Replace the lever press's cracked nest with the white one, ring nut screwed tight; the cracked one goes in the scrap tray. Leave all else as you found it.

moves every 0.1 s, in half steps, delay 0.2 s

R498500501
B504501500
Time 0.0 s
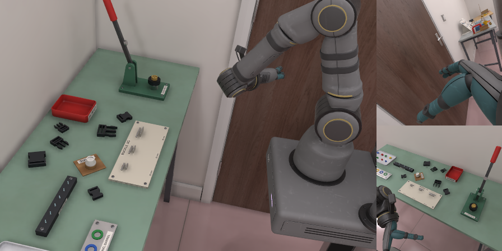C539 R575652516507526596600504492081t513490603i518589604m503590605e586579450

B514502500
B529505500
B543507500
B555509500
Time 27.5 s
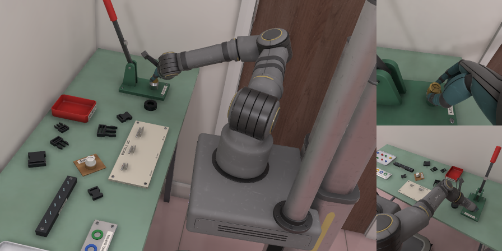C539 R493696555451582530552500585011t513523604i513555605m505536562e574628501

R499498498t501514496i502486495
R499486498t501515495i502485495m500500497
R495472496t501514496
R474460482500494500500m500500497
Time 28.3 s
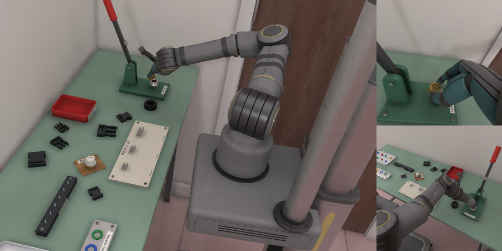C539 R487689551450582527547500588008t513525604i513554605m505536557e572625501

R384488419500472500500e431510514
R382494419500472500500
R382498419500472500500m500501499
R383504420500472500500
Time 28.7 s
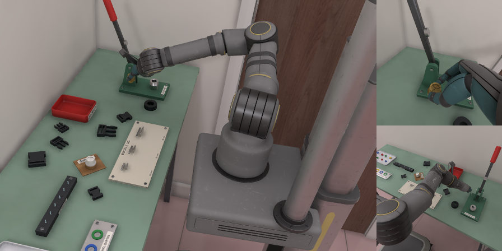C539 R469687538446582520534500594008t513525604i513554605m505536554e561625503

R381510422500472500500
R381516425500472500500e408528497
R380524427500472500500
R388534431498474501500
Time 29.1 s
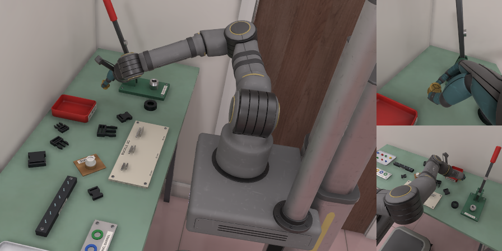C539 R450688525444582511519500598009t513525604i513554605m505537553e547628504

R403546440498478501500
R434560459
R465566476500492500500
R488556491
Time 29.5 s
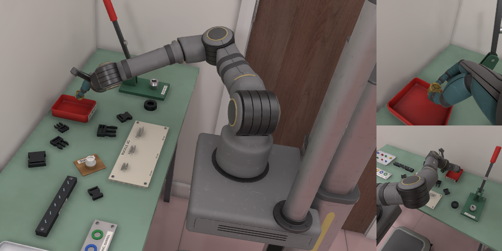C539 R433695515443582503506500600009t513525604i513554605m505537553e533634502

R498538497
R500520500
hold
hold
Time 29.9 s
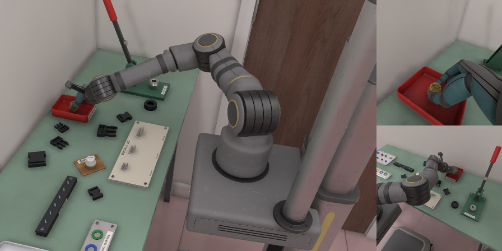C539 R432703513443582502505500600009t513525604i513554605m505537553e531637501

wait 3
R501500502
hold
hold
Rt501507498i501493498
Rt500499500i500499500
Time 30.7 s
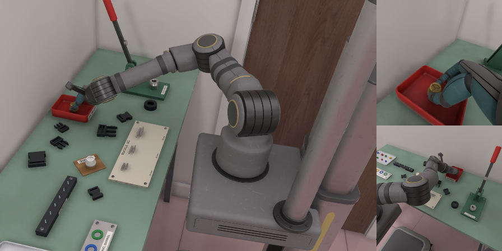C539 R432703514443582503505500600009t513525604i513554605m505537553e531638501

Ri500501500
Rt500499500i500502500
Rt500499500i500502500
Rt500497500i500503500
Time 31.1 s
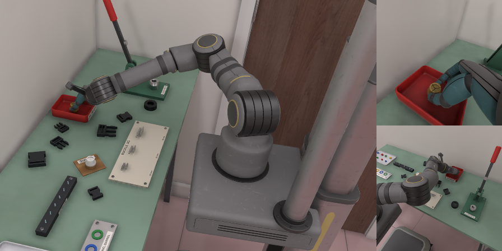C539 R432703514443582503505500600011t513523604i513556605m505537553e531638501

Rt500494500i500505500m500499503
Ri500505500m500500505
Rm500500505
Rm500500505
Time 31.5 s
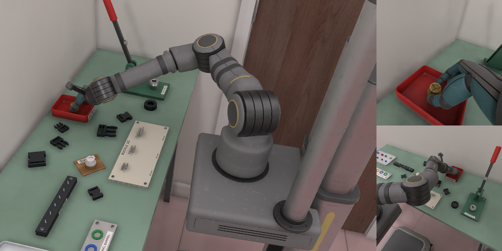C539 R432703514443582503505500600018t513518604i513560605m505537556e531638501

R503486500t500495500i500505500m500500504
R504464499t500493500i500507500m500500503e510486503
R516444485500498500500m500500502e522474506
R529436458500494500500
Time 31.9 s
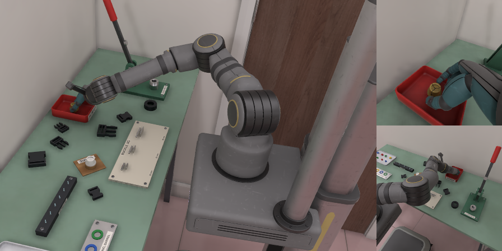C539 R432701514443582503505500600025t512513604i513566605m505537561e532637501

R543444428500490497500
R552460403500486497500
R556476388500484497500
R558488381500484497500e518480501
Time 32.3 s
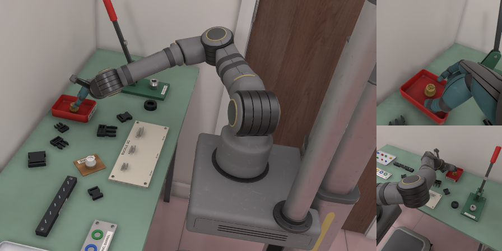C539 R437693507443582501501500600030t512510604i513569605m505537562e536632502

R557494377499484496500e511488502
R555500376499482496500e499494498
R551504374499482496500e488496497
R548510374501480494500e471500492
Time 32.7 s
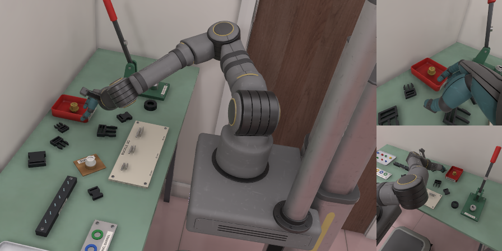C539 R447690485445583496491500600030t512510604i513569605m505537562e539628502

R545516376501482494500e459506488
R541522382499484496500e448514484
R536526398e445520484
R527526422499494498500
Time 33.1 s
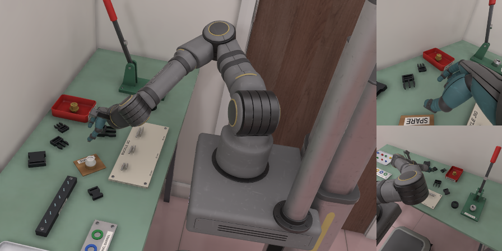C539 R455693465448585490481499598030t512510604i513569605m505537562e534628501

R516520451
R508514474
R503506490
hold
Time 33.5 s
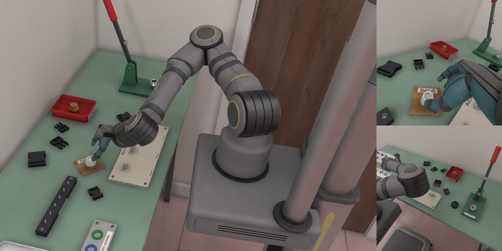C539 R458696455448585489479500598030t512510604i513569605m505537562e527631498

hold
R502504499
R503508498t500504500i500497500
R499514496
R492516496t501508500i501492500m500500498
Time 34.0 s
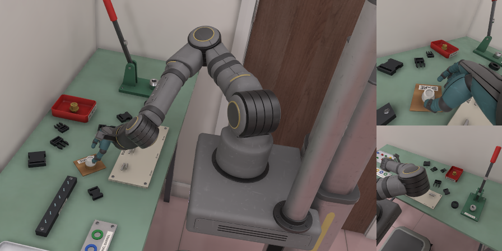C539 R459697454448585489479500598029t512511604i513568605m505537562e526631498

R486520495t500504500i500496500m500500501
R486522495m500500501
R490524497t500507499i500493499m500500499
R494520499t500503500i500496500m499500500
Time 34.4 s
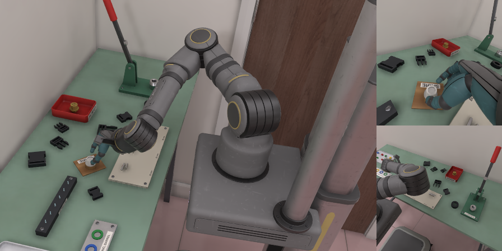C539 R457700453448585489479500598021t513516604i513563605m505537562e524633497

R496512501t500501500i500499500m500500501
Rt501506499i501494499m500500499
Rt500499500i500501500m500500501
Rt500504500i500495500m500500499
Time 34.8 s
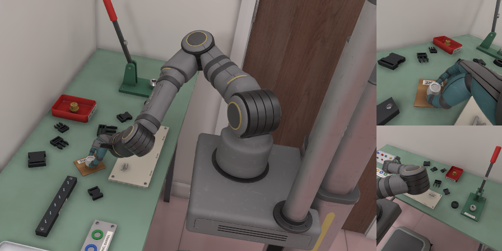C539 R456703453448585489479500598015t513520604i513558605m505537562e523634497

R500500500t499499501i499501501m500500501
Rt500502501i500497501
Rt500503500i500496500
Rt500504500i500495500
Rt500502500i500497499
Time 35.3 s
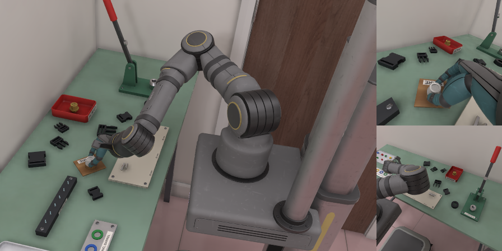C539 R456703453448585489479500598011t513522604i513556606m505536562e523634497

Rt500508498i501491497m500500499
Rt501514496i502486495m500500497
R500498500t501516495i502485495
R500486500t502516495i503485495m500500497
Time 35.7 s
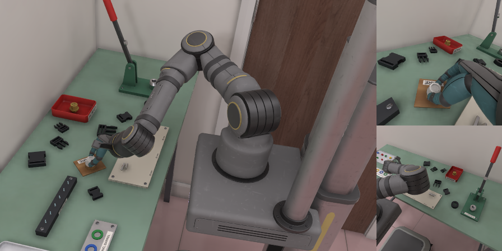C539 R456703453448585489479500598009t513524604i513554605m505537562e523634497

R501470504m500500497
R509452526500506500500
R521442554500512500500t501515495m500500497e561468524
R535440584500518500500e591464532
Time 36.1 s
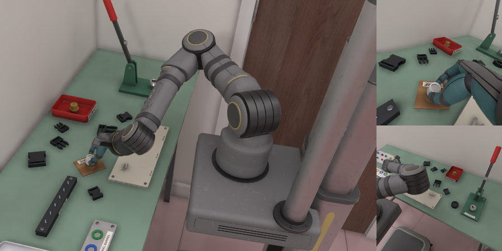C539 R456700454448585489479500598008t513525604i514553605m505537558e523633497

R545442606500522500500e609464528
R549448618500526500500t502515495m500500498e621464524
R551452624500528500500e625468516
R551460627502528499500e620474507
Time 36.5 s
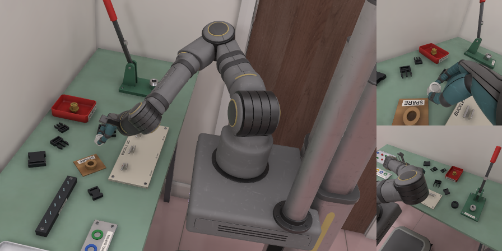C539 R463690469447585494490500600008t512525604i514554605m505537555e540626502

R552466629502530499500m500501498
R551474632502530499500
R550482633500530500500
R548490634500530500500
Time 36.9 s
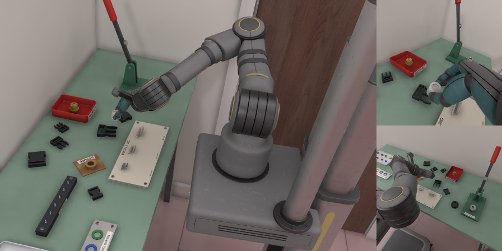C539 R471684490447585503506500600008t513525604i514554605m505538553e559622503

R547496635500530500500
R547502635500530500500e555502486
R545504636501530502500e544508489
R544508635503530500500e531514494
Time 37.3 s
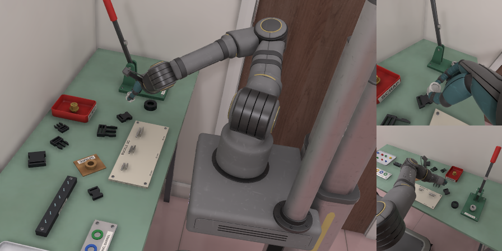C539 R479683512449585511523500597008t513525604i514554605m505538552e572621500

R542508636502532499500t503515496e519514498
R542510636502530499500
R541514634500530500500
R538522624500526500500
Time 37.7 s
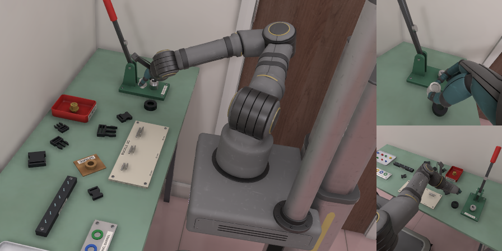C539 R486684534451585520539500592008t513525604i514554605m505538552e576623499

R532530609500524500500
R522534576
R512534546e492528509
R504524519
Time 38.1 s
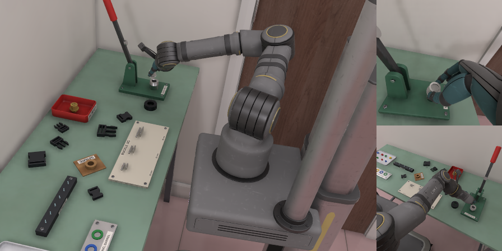C539 R492688553455585526551500586008t514525604i514554605m505538552e575626501

hold
hold
hold
R499500498
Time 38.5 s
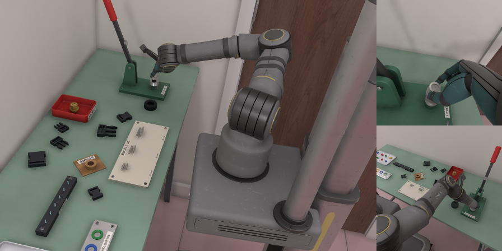C539 R493691556455585527552500586008t514525604i514554605m505538552e575629501

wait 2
R499502498
R500504497
R500510497
R499516498
R499518498
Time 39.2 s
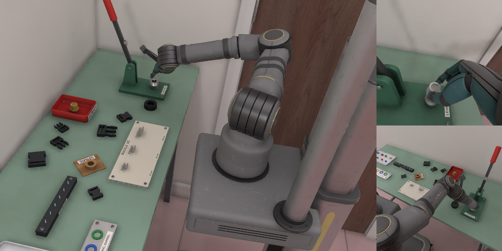C539 R493692555455585527552500586008t514525604i514554605m505538552e575629501

R497518500
R500514500t503515495i501485495
R499514498
hold
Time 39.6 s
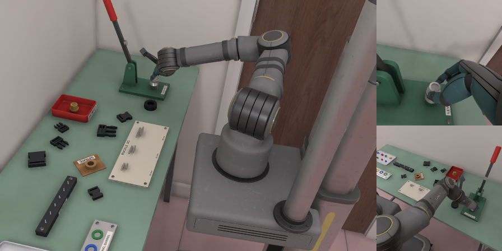C539 R493694555455585527552500586008t514525604i514554605m505538552e574630501

hold
hold
Rt501514495i502487496
Rt500510497i501491498m500499502
Rt499495502i500505502m499499520
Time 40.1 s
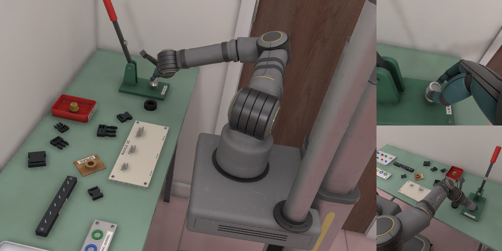C539 R493696555455585527552500586008t515525604i513554605m505538552e574630502

Rt498477502i501522502m498513542
Rt498469500i503527500m498540547
R498500501t499473498m499553532
Rt499483497i504516496m500542512
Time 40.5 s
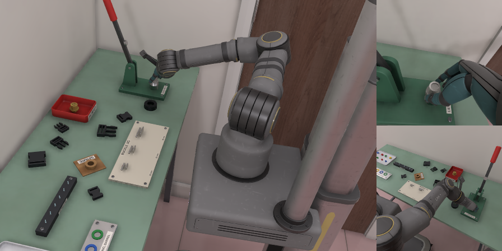C539 R493696555455585527552500586041t513507607i514574608m504548593e574630502

Rt500491498m500519502
Rm500507500
Rm500502499
R500496500t500502501i500499500m500499499
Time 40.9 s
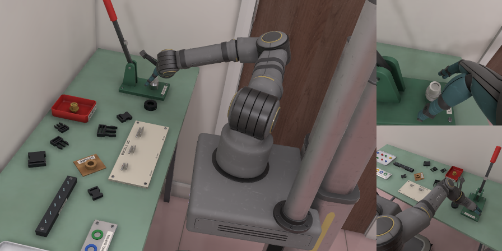C539 R493696555455585527552500586081t513490603i518586605m503589606e574630502

R503478498t500508501i500493500m500492499
R506458491500494497500t500512501i500491500m500488500
R504454475495472486500t500511500i500493499m500488500
R498464457491444474500t500508500i500499499m500494500e535454476
R494482442488422464500t500500499m500500501
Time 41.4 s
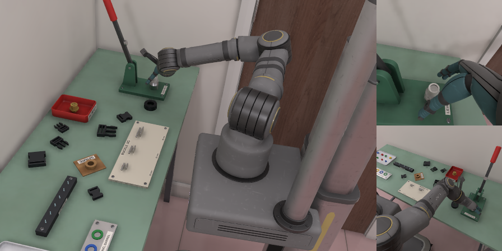C539 R494692555455585526550500586068t513498605i517577606m503580605e576627500

R489496436490412460500t500505500i500492500m500496500
R488506434495408456500t499498499i500498500m500498500
R486516435499406456500t500505500i500496500e502466486
R486530435506406455500t501519498i500489499m500494499
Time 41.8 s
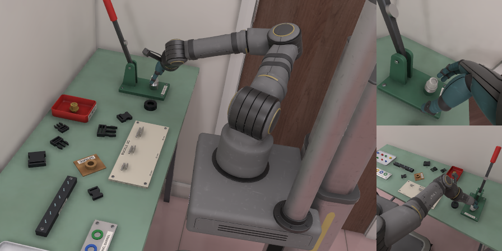C539 R493689545466594505512499599057t513504605i517573605m503575605e580619497

R489544438512410459500t500499500i500501500m500501500
R489550448514422465500t500495499i500505500
R492548459512438473500
R494532475508460484500m500501500
